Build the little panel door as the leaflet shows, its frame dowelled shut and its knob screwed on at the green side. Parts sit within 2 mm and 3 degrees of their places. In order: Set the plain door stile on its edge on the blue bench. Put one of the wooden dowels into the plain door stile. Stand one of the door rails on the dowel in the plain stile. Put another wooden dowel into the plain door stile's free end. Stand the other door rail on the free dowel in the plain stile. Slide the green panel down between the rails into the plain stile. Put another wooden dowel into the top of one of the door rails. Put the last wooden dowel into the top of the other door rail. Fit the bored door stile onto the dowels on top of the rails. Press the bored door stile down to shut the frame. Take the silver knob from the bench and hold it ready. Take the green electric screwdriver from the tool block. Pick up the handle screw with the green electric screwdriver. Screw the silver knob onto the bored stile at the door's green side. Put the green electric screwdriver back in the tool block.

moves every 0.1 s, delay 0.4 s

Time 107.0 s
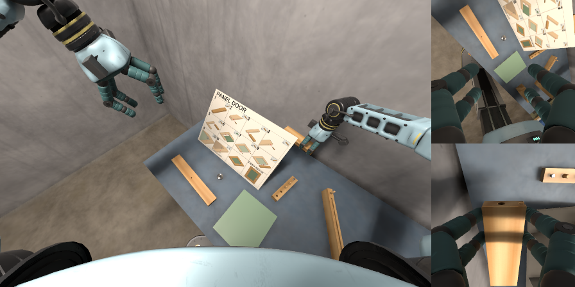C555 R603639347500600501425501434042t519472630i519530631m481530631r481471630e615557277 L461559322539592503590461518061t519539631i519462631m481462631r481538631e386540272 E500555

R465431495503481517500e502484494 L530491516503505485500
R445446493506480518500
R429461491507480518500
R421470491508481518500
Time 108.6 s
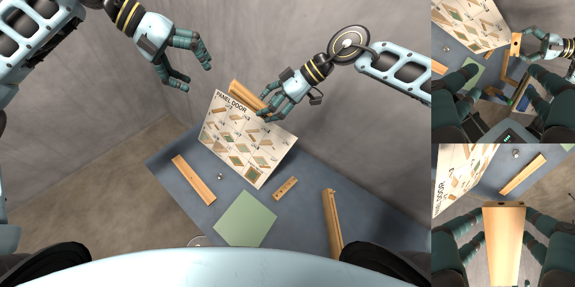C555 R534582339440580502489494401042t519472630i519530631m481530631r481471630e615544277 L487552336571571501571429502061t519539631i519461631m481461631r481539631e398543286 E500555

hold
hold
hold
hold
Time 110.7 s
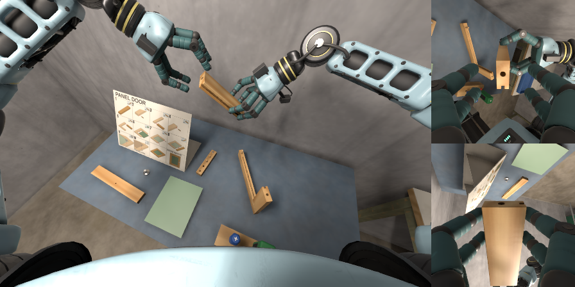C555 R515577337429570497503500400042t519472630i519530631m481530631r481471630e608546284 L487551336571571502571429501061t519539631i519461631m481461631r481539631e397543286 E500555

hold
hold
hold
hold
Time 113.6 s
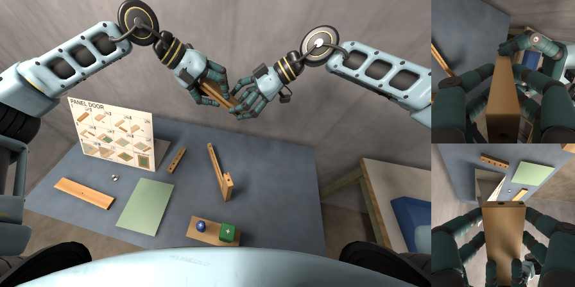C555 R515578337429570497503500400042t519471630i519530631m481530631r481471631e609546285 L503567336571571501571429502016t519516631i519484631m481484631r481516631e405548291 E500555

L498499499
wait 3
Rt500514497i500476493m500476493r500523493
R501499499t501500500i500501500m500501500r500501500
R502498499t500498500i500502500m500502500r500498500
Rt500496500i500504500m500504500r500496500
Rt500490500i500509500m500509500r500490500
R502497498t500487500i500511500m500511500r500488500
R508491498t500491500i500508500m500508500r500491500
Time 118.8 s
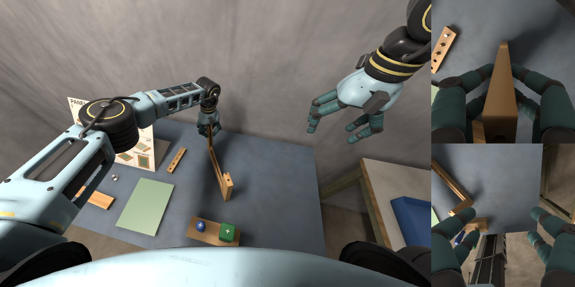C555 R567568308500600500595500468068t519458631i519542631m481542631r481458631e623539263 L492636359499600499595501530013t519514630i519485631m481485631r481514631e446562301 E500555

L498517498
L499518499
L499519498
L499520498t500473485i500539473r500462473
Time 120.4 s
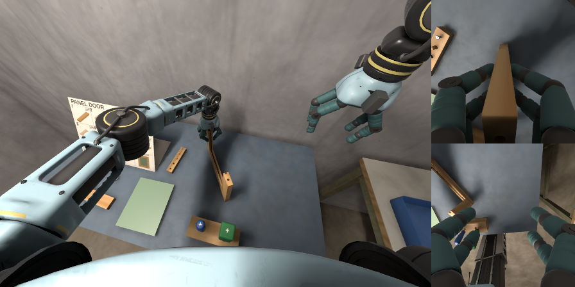C555 R567568309500600500595500468068t519458631i519542631m481542631r481458631e622539263 L492644360498600500595502530013t519514630i519485631m481485630r481514630e450567300 E500555

L499502498
L499505498
L499509498
L498513498
L498515498
L498516498
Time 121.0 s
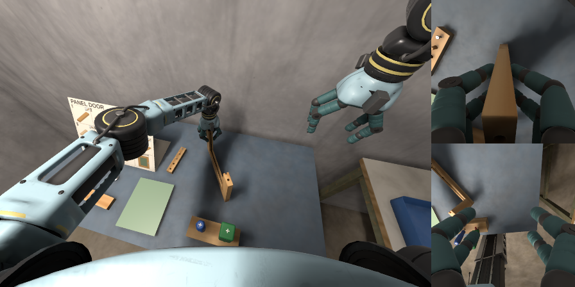C555 R567568309500600500595500468068t519458631i519542631m481542631r481458631e622539263 L492644360498600500595502530013t519514630i519485631m481485630r481514630e450567300 E500555

hold
hold
L498514498
L499508498
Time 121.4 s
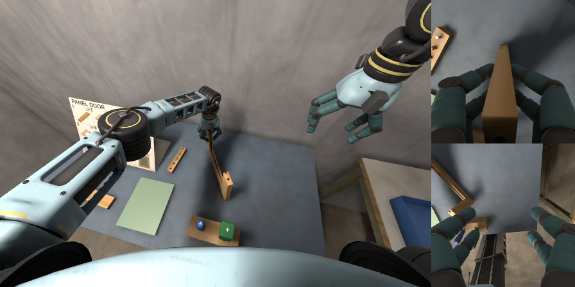C555 R567568309500600501595500468068t519458631i519542631m481542631r481458631e622540264 L492645361498600500595502530013t519514630i519485631m481485630r481514630e451567301 E500555

L499503498
L499502498
L498502498
L498502498
hold
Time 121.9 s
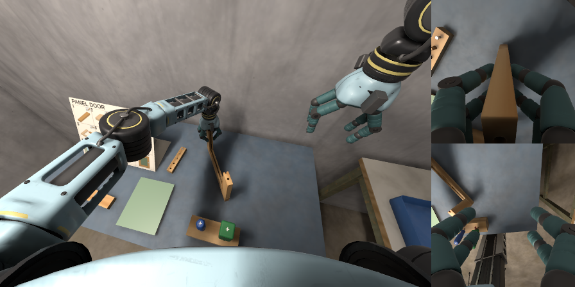C555 R567568309500600500595500468068t519458631i519542631m481542631r481458631e622540265 L492645361498600500595502530013t519513630i519484630m481485630r481514630e452567301 E500555

hold
hold
L499501498t500480489i500532482m500531482r500470482
Lt500493498i500512496m500511496r500489496
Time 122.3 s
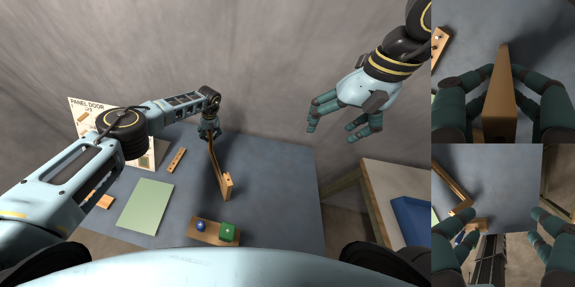C555 R567568309500600500595500468068t519458631i519542631m481542631r481458631e622539263 L492644360498600500595502530013t519513630i519484630m481485630r481514630e450567300 E500555

L499500498t500501500i500499500m500499500r500501500
L499498498t500503500i500497500m500497500r500503500
L498487498t500505500i500495500m500495500r500505500
L498474498t500510500i500491500m500491500r500510500
L499461498t500509501r500509500
L499454498i500495500m500495500
L498450497
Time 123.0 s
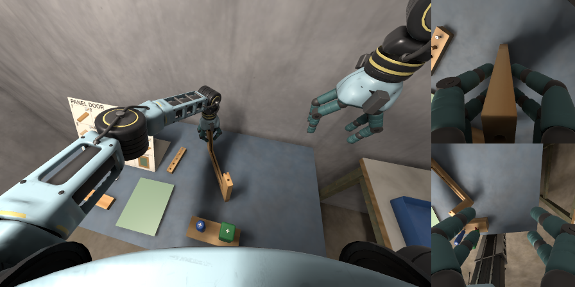C555 R567568309500600500595500468068t519458631i519542631m481542631r481458631e622539263 L492644360498600500595502530019t519516630i519481631m481482631r481517630e450567300 E500555

L495448495
L482447486e466467503
L468446476
L454446466
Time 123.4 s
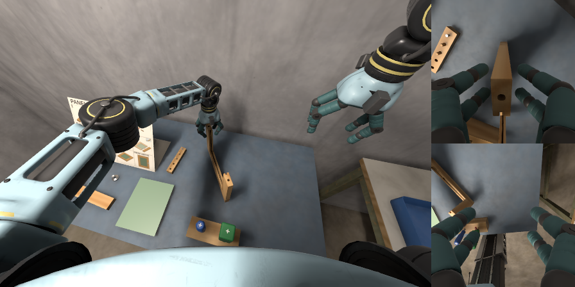C555 R567568308500600500595500468068t519458631i519542631m481542631r481458631e622539263 L492633360498600500595502530035t519526631i519474631m481474631r481525631e446561301 E500555

L446447460
L442453456
L439461453499501500500
L435474451498503499500
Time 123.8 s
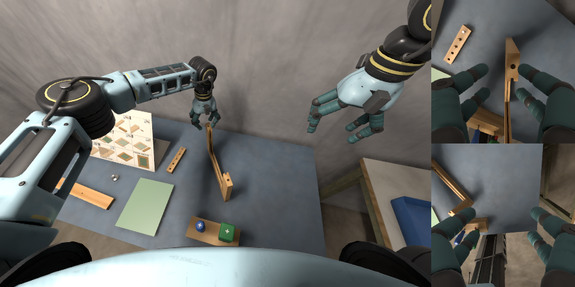C555 R567568308500600500595500468068t519458631i519542631m481542631r481458631e622539263 L487616355498600500595501530036t519526631i519474631m481474631r481526630e436551302 E500555

L432486449498505497500
R499499499 L429495448497507494500
L428499447498509492500
L428503447498511491500
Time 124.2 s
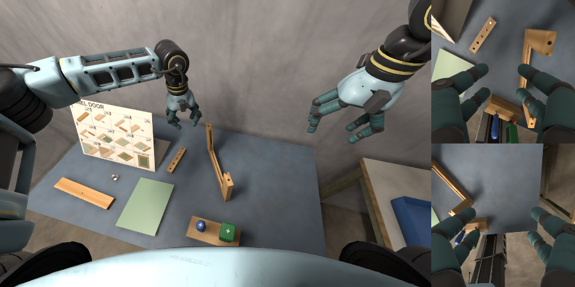C555 R567568308500600500595500468068t519458631i519542631m481542631r481458631e623539263 L470602342499600501595501530036t519526631i519474631m481474631r481526630e413542296 E500555

L429508447498512491500
L433520450498513490500
L438534454498514490500
L447551461499513489500
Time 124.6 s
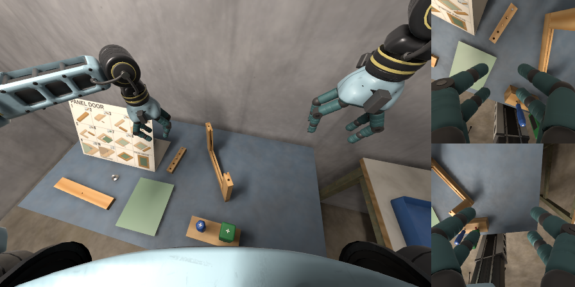C555 R567567309500600500595500468068t519458631i519542631m481542631r481458631e623539263 L449599327505600500597495523036t519526631i519474631m481474631r481526630e391543279 E500555

L455563466499513490500
L462571472500512490500
L466575475501512490500
L468577476502511490500
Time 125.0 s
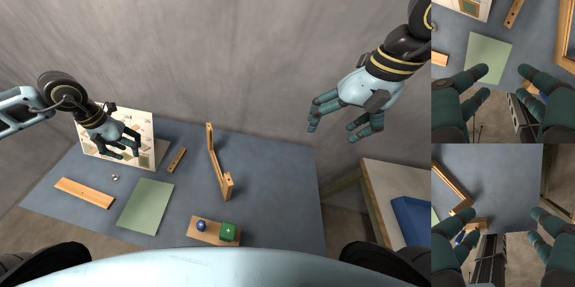C555 R567567309500600500595500468068t519458631i519542631m481542631r481458631e623539263 L429606312516599498598484509036t519526631i519474631m481474631r481526630e377548253 E500555

L469578476502511491500
L469577477502511491500
L471575478502511492500
L478567484502508494500e503511525
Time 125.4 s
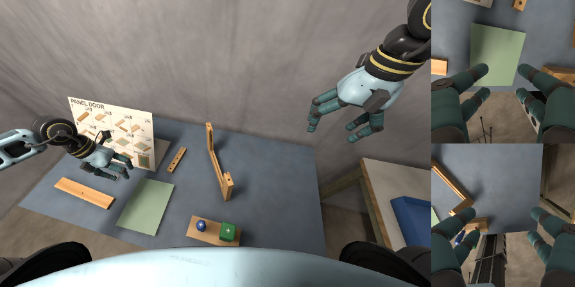C555 R567567309500600500595500468068t519458631i519542631m481542631r481458631e623539263 L417628303528596494596472496036t519526631i519474631m481474631r481526630e374552239 E500555

L485556489502505497500
L492537494
L496519496501501500500
L499507498
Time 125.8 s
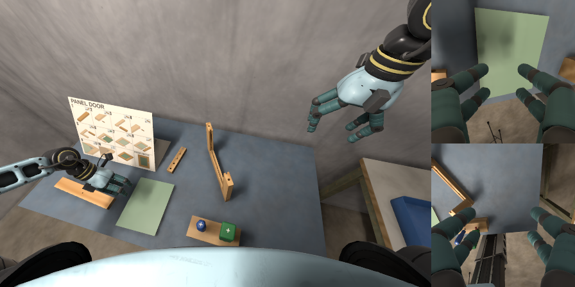C555 R567567309500600500595500468068t519458631i519542631m481542631r481458631e623539264 L408652296537592492591462484036t519526631i519474631m481474631r481526630e374555240 E500555

hold
hold
hold
hold
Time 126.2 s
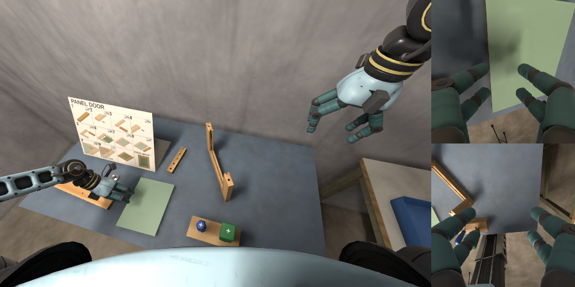C555 R567568309500600500595500468068t519458631i519542631m481542631r481458631e623539263 L406664294539592492590460481036t519526631i519474631m481474631r481526630e375558246 E500555

hold
L501499499
L502499499
L503499500
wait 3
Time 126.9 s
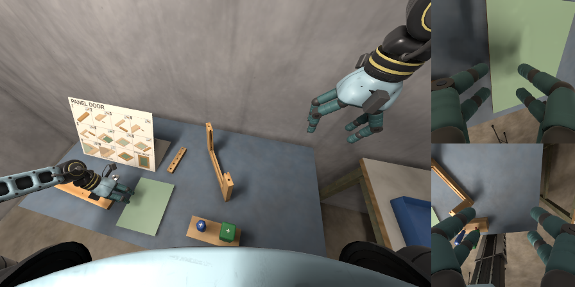C555 R567568309500600500595500468068t519458631i519542631m481542631r481458631e623539263 L406664294539592492590460481036t519526631i519474631m481474631r481526630e376558247 E500555

hold
L500509498t500497500i500503500m500503500r500497500
L500518498t500493499i500510498m500510498r500491499
L500526498t500498500i500503500m500503500r500497500
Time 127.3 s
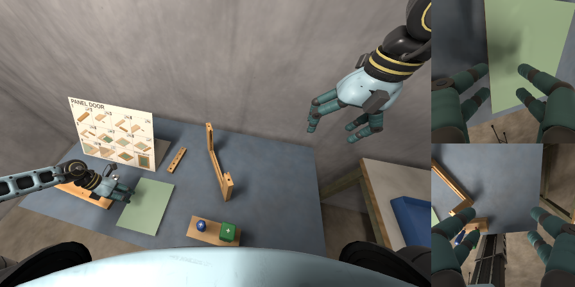C555 R567568309500600500595500468068t519458631i519542631m481542631r481458631e623539263 L406664295539592492590460481036t519526631i519474631m481474631r481526630e376558247 E500555

L501527498499500499500t500492498i500513497m500512497r500488497
L505521498499500496500t500502500i500497501m500497501r500502501
L509512497498500492500i500497501
L512505496498500488500t500504501
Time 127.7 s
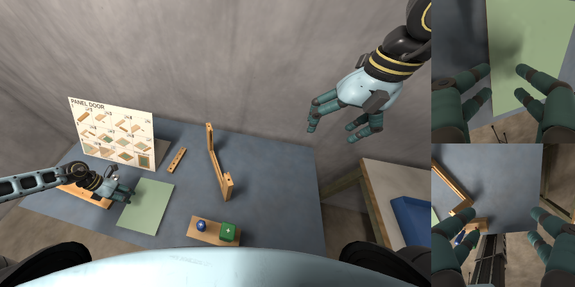C555 R567568309500600500595500468068t519458631i519542631m481542631r481458631e623539263 L406667294539592492590460481027t519522631i519478630m481479630r481522630e376559248 E500555

L515500495497500486500i500496501
L515498495497500486500i500499500
L516498496497500486500i500499500
L515499496497500486500
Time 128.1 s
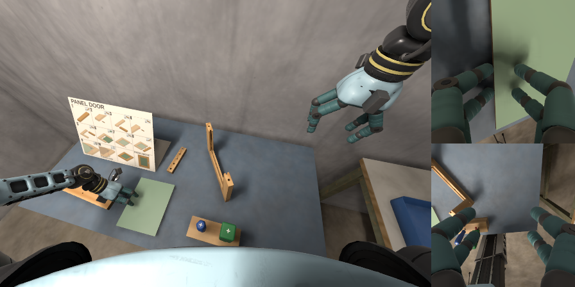C555 R567568309500600500595500468068t519458631i519542631m481542631r481458631e623539263 L408674294544589490588455482027t519522630i519479631m481479631r481521631e378563253 E500555

L515499496497500486500
L516499496497500487500
L515499496498500489500i500499500
L515499496498500492500
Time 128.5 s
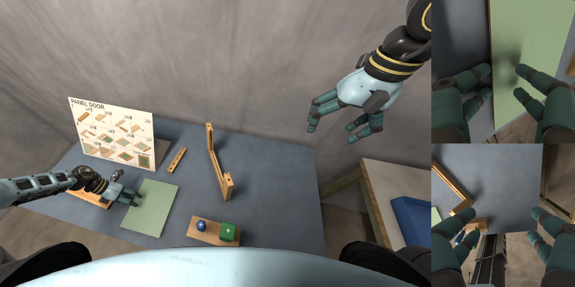C555 R567568309500600500595500468068t519458631i519542631m481542631r481458631e623539263 L413673293557582488580442483030t519523631i519477631m481477631r481523631e379566255 E500555

L514499496
L514499496
L514499496
L514499496
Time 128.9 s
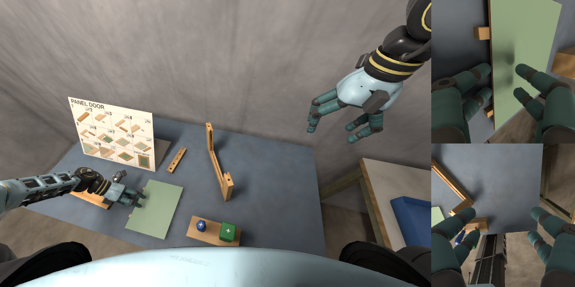C555 R567568309500600500595500468068t519458631i519542631m481542631r481458631e623539263 L418673292567573486571431485030t519523631i519477631m481477631r481523631e380569256 E500555

L513499496
L510499497
hold
hold
